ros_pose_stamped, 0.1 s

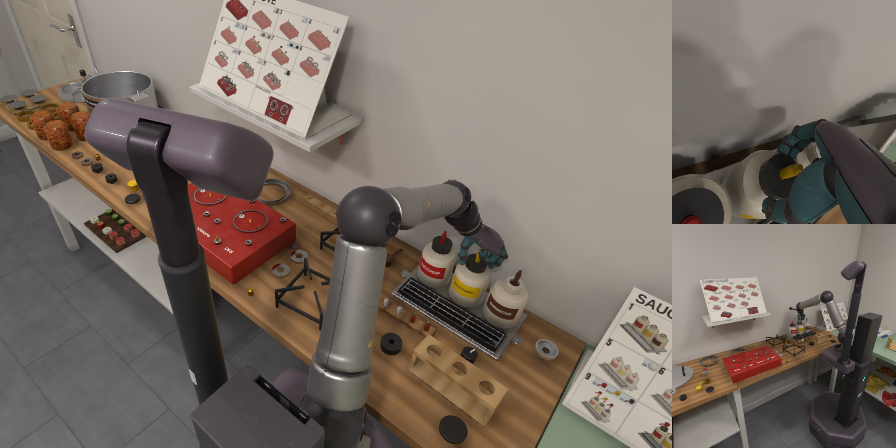R 632 -1 135, 0 1 -100, 64 -77 -1, 56, tips 15 12 124, 24 82 126, 6 83 125, -10 43 56, -22 41 51. Base. Camera -252 -216 942, 61 46 -65, 64 -77 5
pose: {position: {x: 0.6315, y: -0.0010, z: 0.1350}, orientation: {x: -0.940, y: -0.341, z: -0.002, w: 0.005}}
gripper: {position: 0.0558}
thumb: {thumb_x: 0.0152, thumb_y: 0.0115, thumb_z: 0.1245}
index: {index_x: 0.0238, index_y: 0.0819, index_z: 0.1256}
middle: {middle_x: 0.0062, middle_y: 0.0827, middle_z: 0.1252}
ring: {ring_x: -0.0102, ring_y: 0.0428, ring_z: 0.0563}
little: {little_x: -0.0219, little_y: 0.0411, little_z: 0.0512}
base: {forward: 0.0000, left: 0.0000, turn_left: 0.000}

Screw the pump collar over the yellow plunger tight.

pose: {position: {x: 0.6305, y: -0.0002, z: 0.1347}, orientation: {x: -0.810, y: -0.586, z: -0.001, w: 0.001}}
gripper: {position: 0.0593}
thumb: {thumb_x: 0.0153, thumb_y: 0.0093, thumb_z: 0.1245}
index: {index_x: 0.0238, index_y: 0.0838, index_z: 0.1256}
middle: {middle_x: 0.0062, middle_y: 0.0836, middle_z: 0.1251}
ring: {ring_x: -0.0102, ring_y: 0.0403, ring_z: 0.0620}
little: {little_x: -0.0209, little_y: 0.0397, little_z: 0.0557}
